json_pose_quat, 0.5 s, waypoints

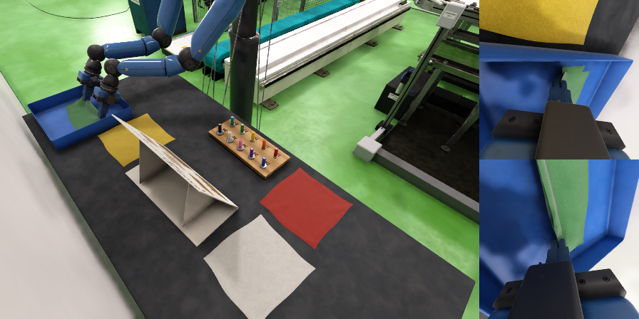R 687 -206 34, 55 6 -83, 83 9 56, 3. L 670 -33 34, 55 6 -83, 83 9 55, 2. Base. Camera 753 1059 786, -42 -51 -75, -79 61 3
{"right": {"position": [0.687, -0.206, 0.034], "rotation": [0.195, 0.640, 0.711, 0.215], "gripper": 0.003}, "left": {"position": [0.670, -0.033, 0.034], "rotation": [0.192, 0.640, 0.712, 0.214], "gripper": 0.002}, "base": [0.000, 0.000, 0.000]}

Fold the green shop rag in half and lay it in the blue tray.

{"right": {"position": [0.671, -0.207, 0.034], "rotation": [0.168, 0.648, 0.719, 0.187], "gripper": 0.000}, "left": {"position": [0.655, -0.035, 0.035], "rotation": [0.170, 0.647, 0.720, 0.187], "gripper": 0.000}}
